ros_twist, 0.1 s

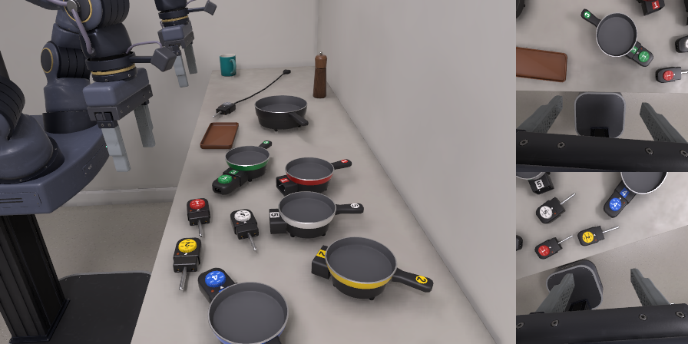R 407 -407 1066, 7 -2 -100, -22 -97 0, 80. L 443 -6 1084, 11 0 -99, -7 -100 0, 110. Camera 599 -996 1335, 1 88 -47, 100 -3 -4

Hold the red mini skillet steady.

right_twist: {linear: {x: 0.038, y: 0.121, z: -0.112}, angular: {x: -0.10, y: -0.17, z: -0.85}}
right_gripper: {position: 0.070}
left_twist: {linear: {x: 0.208, y: -0.047, z: -0.109}, angular: {x: -0.07, y: -0.30, z: -0.18}}
left_gripper: {position: 0.070}
